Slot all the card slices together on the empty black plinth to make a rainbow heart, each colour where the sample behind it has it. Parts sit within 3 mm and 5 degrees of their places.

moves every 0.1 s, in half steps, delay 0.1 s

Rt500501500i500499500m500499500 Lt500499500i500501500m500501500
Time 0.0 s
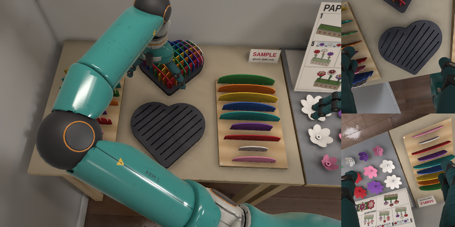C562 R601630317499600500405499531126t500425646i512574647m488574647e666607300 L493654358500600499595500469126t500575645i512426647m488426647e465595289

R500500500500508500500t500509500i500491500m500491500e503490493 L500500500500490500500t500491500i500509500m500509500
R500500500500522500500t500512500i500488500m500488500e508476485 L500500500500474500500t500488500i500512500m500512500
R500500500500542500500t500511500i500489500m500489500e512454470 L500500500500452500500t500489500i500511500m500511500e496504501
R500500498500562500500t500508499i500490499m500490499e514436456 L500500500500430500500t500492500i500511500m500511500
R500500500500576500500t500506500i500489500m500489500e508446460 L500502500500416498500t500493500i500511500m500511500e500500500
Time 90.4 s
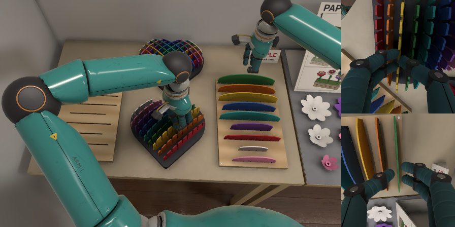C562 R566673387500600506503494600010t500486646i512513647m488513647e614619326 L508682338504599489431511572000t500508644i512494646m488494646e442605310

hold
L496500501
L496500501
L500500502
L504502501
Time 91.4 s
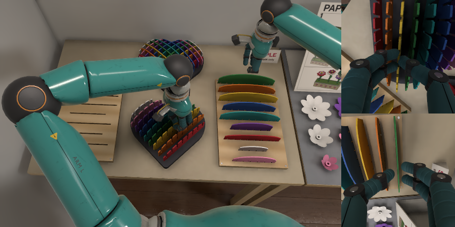C562 R566673387500600506503494600010t500486646i512513647m488513647e614619326 L508683338503600493431507572000t500508644i512494646m488494646e442604310

L499502496
L500502498502500500500
hold
hold
Lt500484492i500513494m500514494
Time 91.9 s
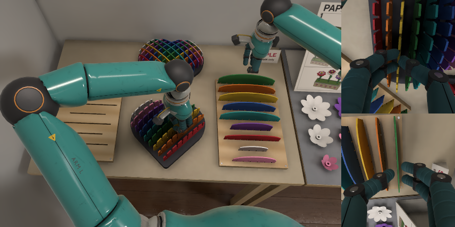C562 R566673387500600506503494600010t500486646i512513647m488513647e614619326 L508683337503600496431505572000t500509645i512493646m488493646e441604309

Lt500495498i500504498m500504498
Lt500501500i500499500m500499500
Lt500502500i500498500m500498500
Lt500503500i500497500m500497500
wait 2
Li500498500m500497500
Lt500501500i500497500
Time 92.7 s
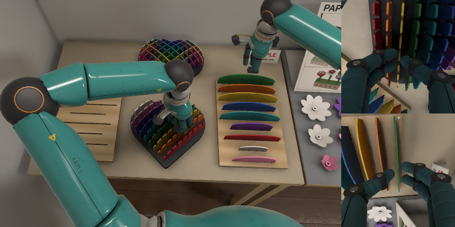C562 R566673387500600506503494600010t500486646i512513647m488513647e614619326 L508683337503600496431505572007t500512645i512489646m488489646e441604309

hold
Lt500502500
Lm500499500
hold
R500504500 L500494500t500500501
R502522500500500502500 L500476498t500500501
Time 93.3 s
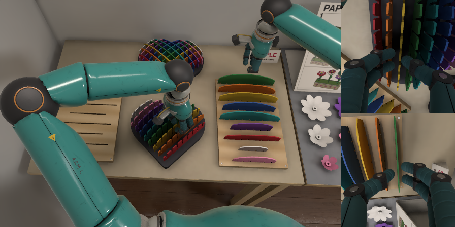C562 R566673387500600506503494600010t500486646i512513647m488513647e614619326 L508683337503600495431505572010t500514645i512487646m488487646e441604309

R504540501 L488458498
R504546501502500502500 L445458498
R502542502 L403468498502500502500
R500532500 L380482495
R500522500 L374490494502500502500
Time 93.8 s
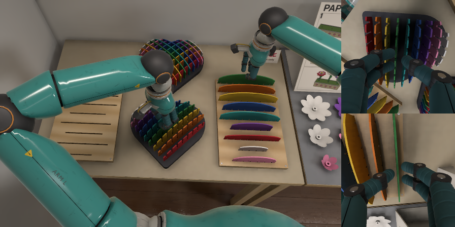C562 R567684387499600507503493600010t500486646i512513647m488513647e617625327 L490674337503600497431504572010t500514646i512487646m488487647e426608297

R500512500 L372494494
L372494494503500504500
L370494497
L370494497501500504500e458556433
L374494496501500504500
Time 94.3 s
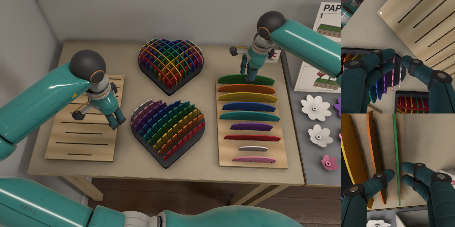C562 R567686387499600507503493600010t500486646i512513647m488513647e617625327 L454672335502600499431502572010t500514646i512487646m488487647e409625277

L384494495
L411494497503500504500
L439496499
L472498500
L492498501
